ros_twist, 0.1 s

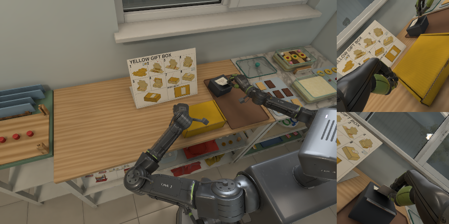R 670 -228 124, 67 11 -73, 72 14 68, 0, tips 15 41 124, 21 52 125, 4 54 125, -12 53 121, -27 51 110. L 499 157 130, 16 -7 -99, -90 39 -17, 0, tips 15 -42 123, 22 -52 126, 4 -49 125, -12 -51 122, -27 -53 109. Base. Camera -2 466 980, 53 -24 -82, -31 -95 7

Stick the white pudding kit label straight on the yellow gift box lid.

right_twist: {linear: {x: 0.040, y: 0.009, z: 0.084}, angular: {x: -0.03, y: 0.06, z: 0.00}}
right_gripper: {position: 0.000}
right_thumb: {thumb_x: 0.000, thumb_y: 0.000, thumb_z: 0.000}
right_index: {index_x: 0.000, index_y: 0.000, index_z: 0.000}
right_middle: {middle_x: 0.000, middle_y: 0.000, middle_z: 0.000}
right_ring: {ring_x: 0.000, ring_y: 0.000, ring_z: 0.000}
right_little: {little_x: 0.000, little_y: 0.000, little_z: 0.000}
left_twist: {linear: {x: 0.000, y: 0.000, z: 0.000}, angular: {x: 0.00, y: 0.00, z: 0.00}}
left_gripper: {position: 0.000}
left_thumb: {thumb_x: 0.000, thumb_y: 0.000, thumb_z: 0.000}
left_index: {index_x: 0.000, index_y: 0.000, index_z: 0.000}
left_middle: {middle_x: 0.000, middle_y: 0.000, middle_z: 0.000}
left_ring: {ring_x: 0.000, ring_y: 0.000, ring_z: 0.000}
left_little: {little_x: 0.000, little_y: 0.000, little_z: 0.000}
cmd_vel: {linear: {x: 0.000, y: 0.000}, angular: {z: 0.00}}
